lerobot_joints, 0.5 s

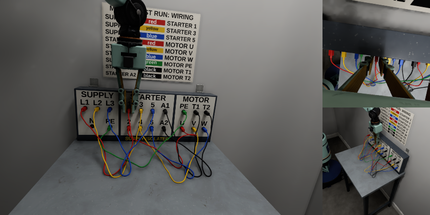R joints 27 30 102 9 44 -57, 736 -311 168, 13 6 -99, 41 -91 0, 22. Torso joints 32. Base. Camera 155 -617 337, 93 27 -24, 29 -95 7
{"j1.pos": 26.5, "j2.pos": 29.7, "j3.pos": 102.1, "j4.pos": 9.2, "j5.pos": 43.6, "j6.pos": -57.2, "grip.pos": 12, "t1.pos": 32.5, "forward.pos": 0.0, "left.pos": 0.0, "turn_left.pos": 0.0}

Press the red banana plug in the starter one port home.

{"j1.pos": 26.6, "j2.pos": 29.7, "j3.pos": 101.9, "j4.pos": 9.2, "j5.pos": 43.7, "j6.pos": -57.2, "grip.pos": 0, "t1.pos": 32.5, "forward.pos": 0.0, "left.pos": 0.0, "turn_left.pos": 0.0}
